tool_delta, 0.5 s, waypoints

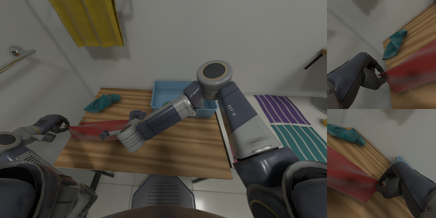R -137 498 290, -5 98 21, -13 -21 97, 0, tips 17 38 123, 16 56 124, 6 45 63, -10 43 56, -22 41 51. L -498 501 271, -6 97 24, 6 24 -97, 0, tips 14 -38 123, 16 -56 124, 6 -45 62, -10 -43 56, -22 -42 51. Base. Head 0 52. Camera 615, 0 79 61, 100 0 0

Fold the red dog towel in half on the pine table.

R495538520503498505500t500507497i502492497m500499501r500500500l500500500 L501468517496502501500t502492497i501507497m500501501r500500500l501501500 B500500500
